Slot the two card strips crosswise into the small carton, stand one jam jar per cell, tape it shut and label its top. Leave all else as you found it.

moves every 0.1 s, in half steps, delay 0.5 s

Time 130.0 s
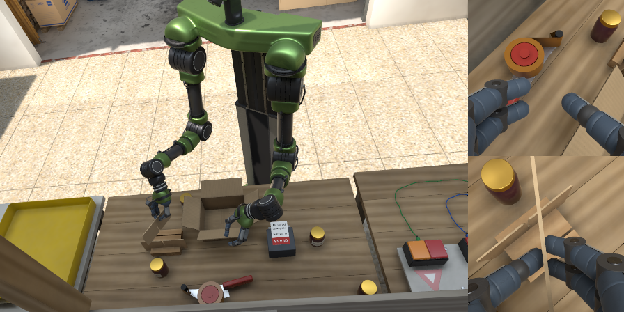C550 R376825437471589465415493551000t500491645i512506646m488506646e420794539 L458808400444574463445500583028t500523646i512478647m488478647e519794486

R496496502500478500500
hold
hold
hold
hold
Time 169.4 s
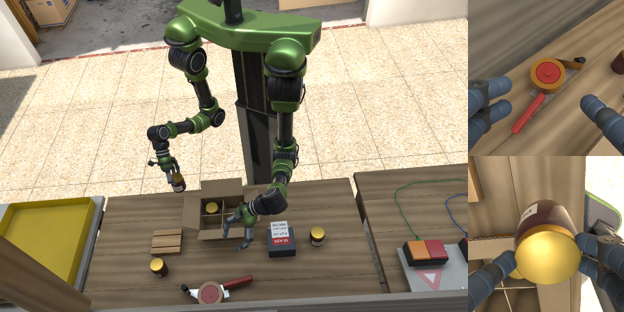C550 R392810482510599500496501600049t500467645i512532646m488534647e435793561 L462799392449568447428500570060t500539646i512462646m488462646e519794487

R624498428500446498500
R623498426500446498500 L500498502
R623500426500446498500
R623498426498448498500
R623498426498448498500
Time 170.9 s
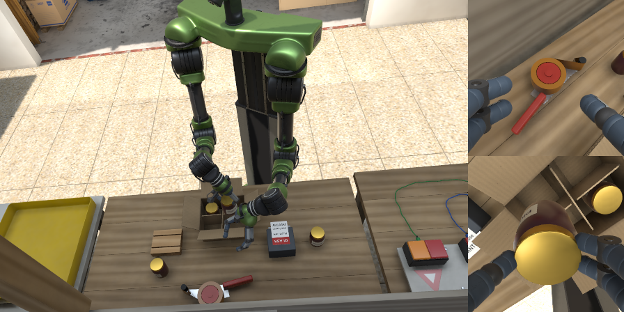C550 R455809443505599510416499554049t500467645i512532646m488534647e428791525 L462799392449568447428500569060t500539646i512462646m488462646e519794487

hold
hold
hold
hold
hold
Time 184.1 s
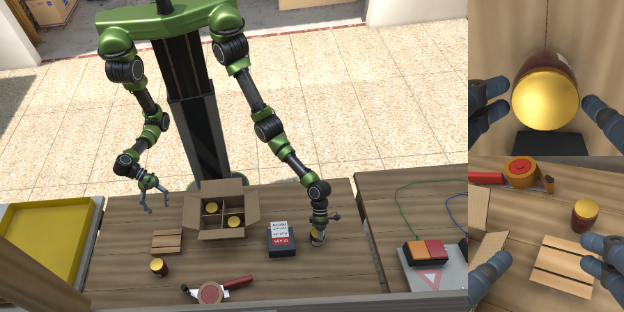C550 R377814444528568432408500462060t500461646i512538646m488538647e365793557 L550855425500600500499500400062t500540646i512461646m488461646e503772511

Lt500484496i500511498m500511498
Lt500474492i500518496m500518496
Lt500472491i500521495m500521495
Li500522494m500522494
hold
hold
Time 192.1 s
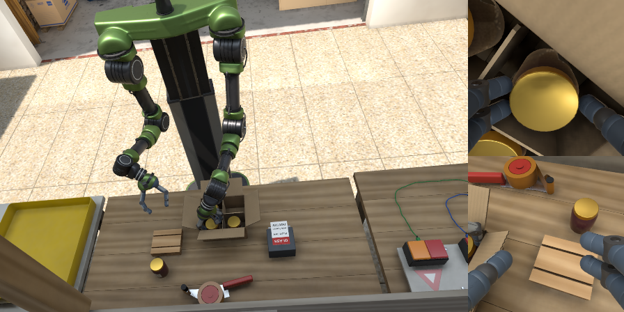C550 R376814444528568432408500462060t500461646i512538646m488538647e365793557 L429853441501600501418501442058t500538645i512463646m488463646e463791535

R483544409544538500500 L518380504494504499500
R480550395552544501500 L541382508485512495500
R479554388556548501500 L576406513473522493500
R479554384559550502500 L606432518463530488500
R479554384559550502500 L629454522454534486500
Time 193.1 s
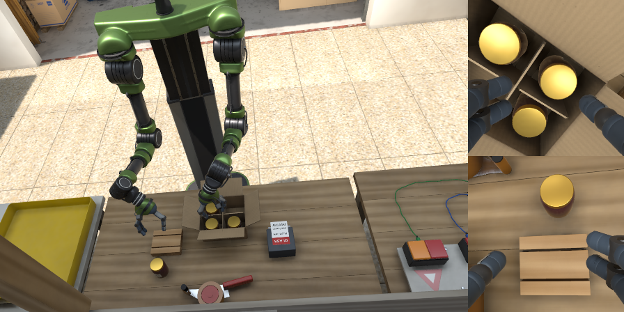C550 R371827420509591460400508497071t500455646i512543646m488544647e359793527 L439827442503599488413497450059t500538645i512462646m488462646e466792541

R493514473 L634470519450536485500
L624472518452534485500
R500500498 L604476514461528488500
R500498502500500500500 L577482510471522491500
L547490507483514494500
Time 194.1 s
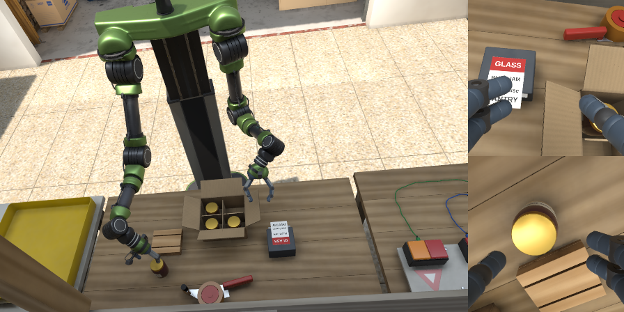C550 R366839397500600500406500535071t500455646i512543646m488544647e357779490 L490815448499571430400498500059t500538645i512462646m488462646e469794562

R506506499
R516516496
R524532496
R524546498500502500500
R518552498
R510554499
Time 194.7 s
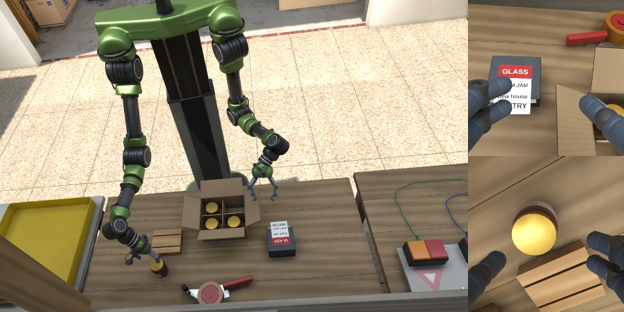C550 R366839397500600500406500535071t500455646i512543646m488544647e356779490 L493814448498569427400500503059t500538645i512462646m488462646e469794561

R504550502
R500546502
R500536504
hold
hold
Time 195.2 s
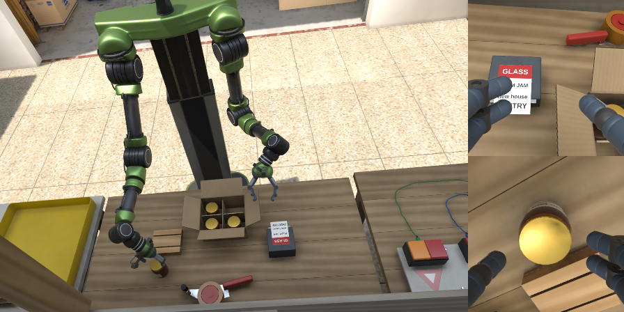C550 R370847396500600500407500536071t500455646i512543646m488544647e358778488 L493814448498569427400500503059t500538645i512462646m488462646e469794561

hold
Rt500505500i500495500m500495500
hold
Rt500505500i500495500
Rt500505500i500495500m500495500
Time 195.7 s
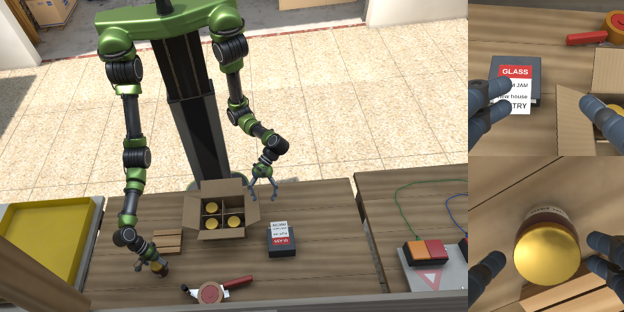C550 R370855396500600500407500536071t500455646i512543646m488544647e358777486 L493814448498569427400500503059t500538645i512462646m488462646e469794561

Rt500505500i500495500m500495500
Rt500505500i500495500m500495500
Rt500505500i500495500m500495500
Rt500502500i500495500m500495500
Rt500506499m500496499
Rt500516496i500489498m500488497
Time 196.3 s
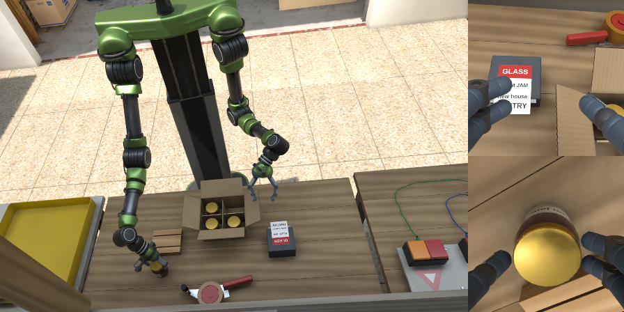C550 R370855396500600500407500536059t500462646i512537646m488538647e358777486 L493814448498569427400500503059t500538645i512462646m488462646e469794561

Rt500526492i500481496m500480495
Rt500528491i500479495m500479495
Rt500528491i500478494m500478494
R498498502m500477494
hold
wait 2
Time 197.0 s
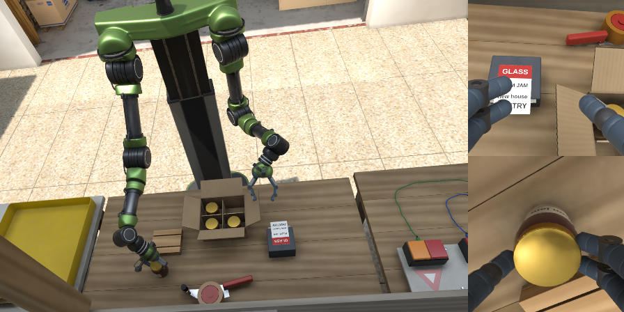C550 R370855396500600500407500536050t500466645i512533646m488534646e358777486 L493814448498569427400500503059t500538645i512462646m488462646e469794561

hold
R498496502
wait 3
R500472502
R500444502
R500408500
R505382506500498500500
R515368515500494500500
R533364527500490502500
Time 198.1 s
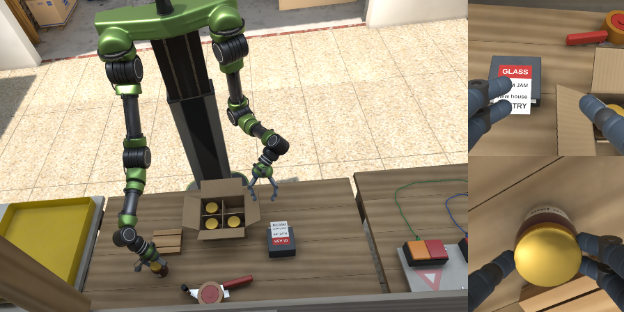C550 R370855396500600500407500536049t500467645i512533646m488534646e358777486 L493814448498569427400500503059t500538645i512462646m488462646e469794561

R555376547500482502500
R574390561500476500500
R590404574502470500500
R598414579502468500500
R605428584502466500500
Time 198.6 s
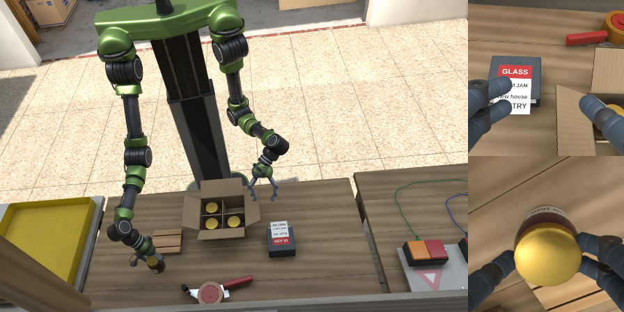C550 R371839396500600500406500535049t500467645i512533646m488534646e358779489 L493814448498569427400500503059t500538645i512462646m488462646e469794561

R609444588502464500500
R613460591502464500500
R616474593500462500500
R618486595500462498500
R618492595500462498500
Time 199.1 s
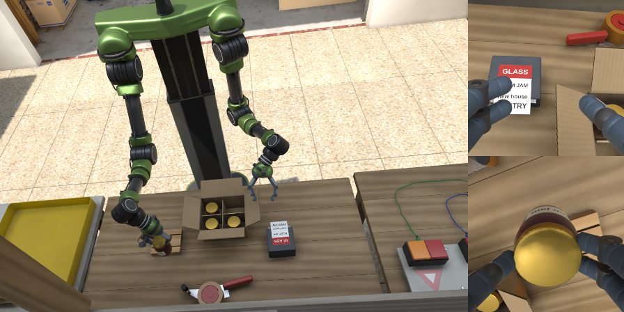C550 R385817407500600499402500520049t500467645i512533646m488534646e363783495 L493814448498569427400500503059t500538645i512462646m488462646e469794561

R618496595502462498500
R616498595502462500500
R616506595502462500500
R616512593500462500500
R614524593500462498500
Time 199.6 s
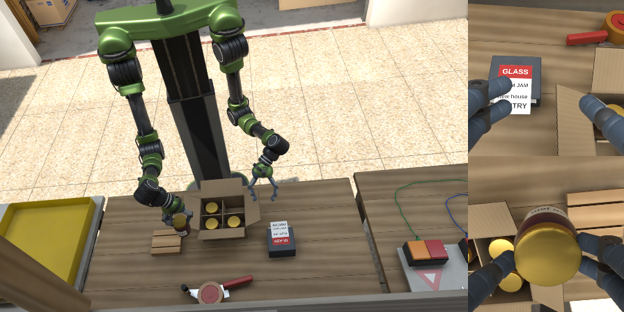C550 R409810426499600499400499492049t500467645i512533646m488534646e371786504 L493814448498569427400500503059t500538645i512462646m488462646e469794561

R611534592500462498500
R607544588502464498500
R601548583502466500500
R583544570500472500500
R564534556500478498500
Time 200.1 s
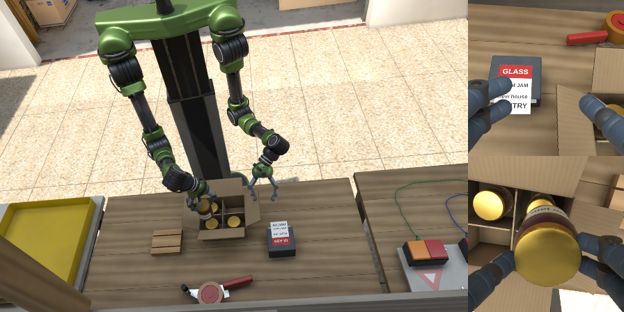C550 R430811443499600500405499469049t500467645i512533646m488534646e377787509 L493814448498569427400500503059t500538645i512462646m488462646e469794561

R540520534
hold
R505500508
hold
R498496502500500500500
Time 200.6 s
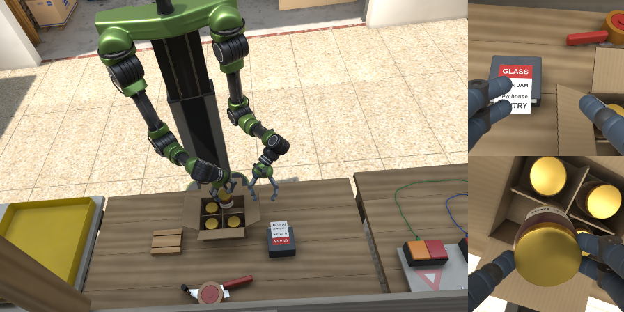C550 R453820461499600500416499446049t500467645i512533646m488534646e384788515 L493814448498569427400500503059t500538645i512462646m488462646e469794561

R498496502
R498508502
R496528502500498502500
R494552503
R494570503500498502500
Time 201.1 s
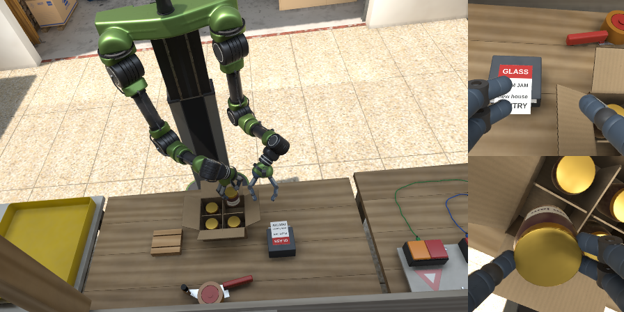C550 R457822464500600500418500443049t500467645i512533646m488534646e384788515 L493814448498569427400500503059t500538645i512462646m488462646e469794561

R496580502
R498584502
R498584502
R498580502500500500500
R496570502
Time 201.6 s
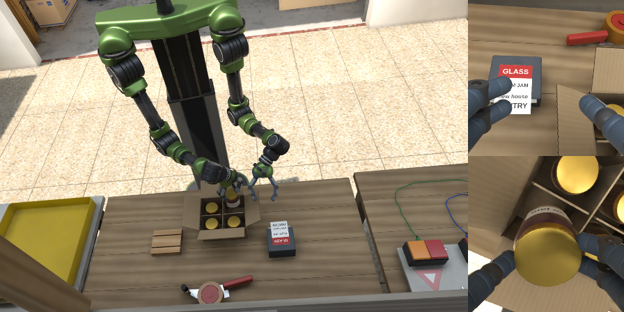C550 R456828464499600500419499442049t500467645i512533646m488534646e384788516 L493814448498569427400500503059t500538645i512462646m488462646e469794561

R496554502
R498540502
R498530502
R498522502
R498512502
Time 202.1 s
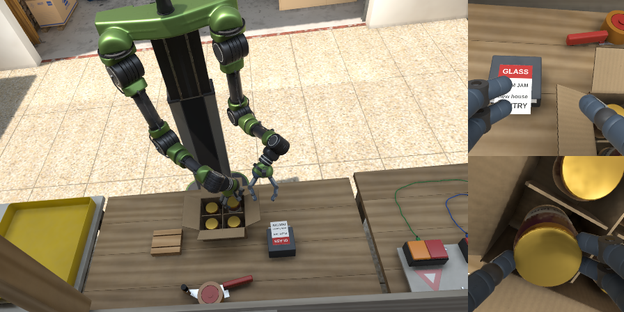C550 R456845464499600500419499442049t500467645i512533646m488534646e383788517 L493814448498569427400500503059t500538645i512462646m488462646e469794561

R498506502t500514497i500488498m500488498
Rt500499500i500499500m500499500
Rt500498500i500501500m500501500
Rt500498500i500503500m500503500
Rt500497500i500503500m500503500
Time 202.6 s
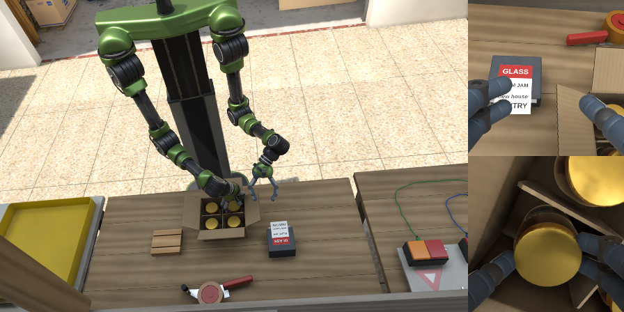C550 R456853464499600500419499442049t500467645i512533646m488534646e383788516 L493814448498569427400500503059t500538645i512462646m488462646e469794561

Ri500503500m500503500
hold
Ri500501500m500501500
Rt500499500
Rt500499501
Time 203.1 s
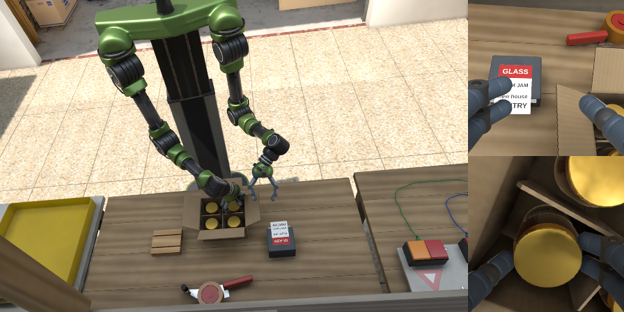C550 R456853464499600500419499442055t500464645i512536646m488536647e383788516 L493814448498569427400500503059t500538645i512462646m488462646e469794561

hold
hold
R498476500
R498448500
R500414500
R496394500t500496500i500504500m500504500 L496500504t500505500i500496500m500496500
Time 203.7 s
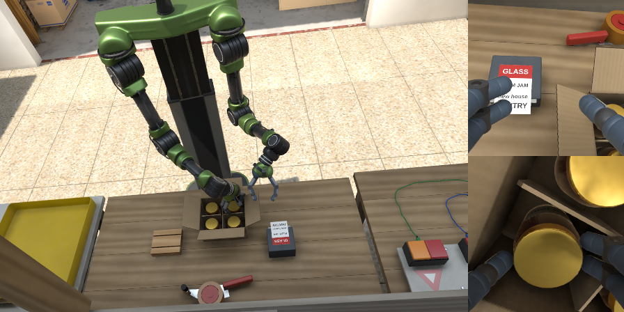C550 R456854464499600500419499442059t500461645i512538646m488538647e383788516 L493814448498569427400500503059t500538645i512462646m488462646e469794561

R478384496496500498500t500487500i500513500m500512500 L491510513500502498500t500513500i500487500m500487500
R453390489489502495500t500479500i500520500m500520500 L485522528500504496500t500520500i500480500m500480500
R417420478483504490500t500475500i500525500m500522500 L474538545501508494500
R390454469476506484500t500475500i500525500m500525500 L466550562501510492500
R370480463472506483500 L460558568503512490500
R361492459470506483500t500491499m500510499 L461558570503514490500i500499500m500499500
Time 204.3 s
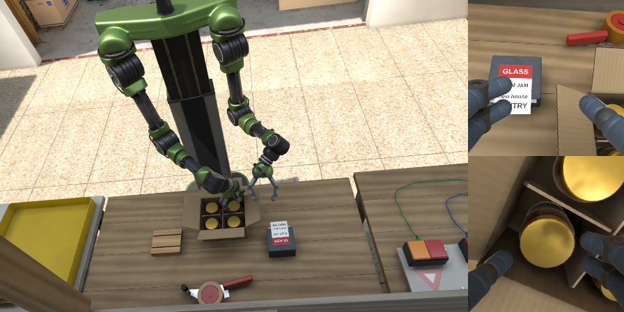C550 R456843464499600500419499442061t500461646i512538646m488539647e383789517 L493814448498569427400500503061t500539645i512462646m488462646e469794561

R361494459468506483500t500498499 L466550560503512492500
R361496459468508483500 L474540547503510494500
R363496457468508483500 L485526530
R363496457468508483500 L491512515
R363498459468508481500
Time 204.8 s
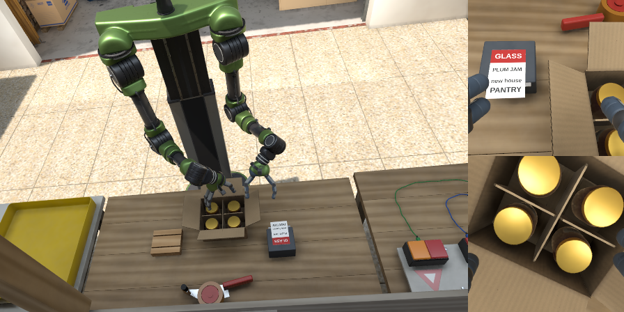C550 R441828459506599489417499444126t500427646i512572647m488571647e373792524 L489822456497569428400504508099t500559645i512442646m488442646e464794569

R361498459468508481500
R361498459468508483500
R363496459468508483500
R365498459468508483500
R372498462470506483500
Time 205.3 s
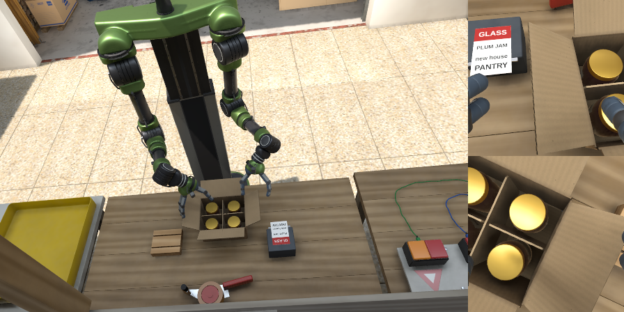C550 R414827449518593468415498448126t500425645i512574647m488574646e361794538 L484829465495571429401508514100t500559645i512442646m488442646e460793576

R390498469475506486500
R415498474479504490500
R448498485
hold
hold
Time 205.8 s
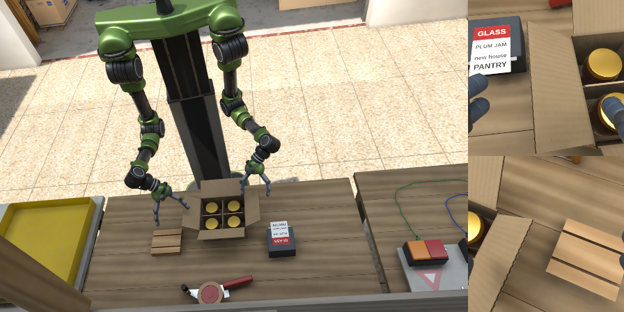C550 R387827440528581448412500453126t500425645i512574647m488574646e361794546 L483829465495571429401508515100t500559645i512442646m488442646e460793576

R498498500498502500500
hold
hold
hold
R504522504
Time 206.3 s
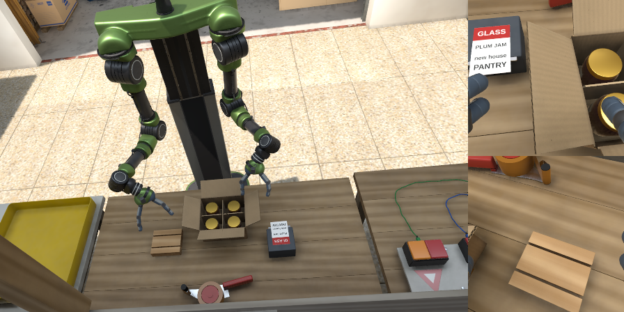C550 R371826435532571437411500455126t500425645i512574647m488574646e362794545 L483829465495571430401508515100t500559645i512442646m488442646e460793576

R509544505
R519568506
R527574507
R549556507
R569528507 L500502502
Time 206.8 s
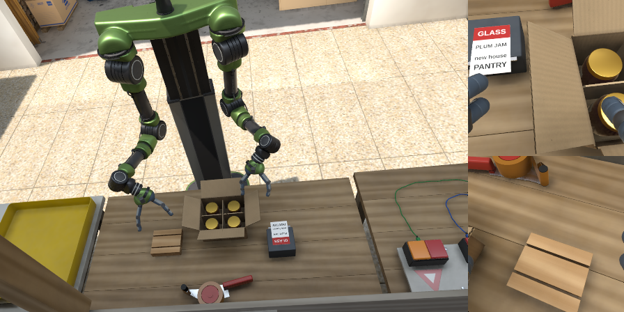C550 R371826434531571436410500456126t500425645i512574647m488574646e362794545 L483829465495571430401508514100t500559645i512442646m488442646e460793576

R581490504 L496522502
R583464504500500500500 L490546503
R585452504 L480570504
R587454506t500499500 L470578503
R593470505 L448556503
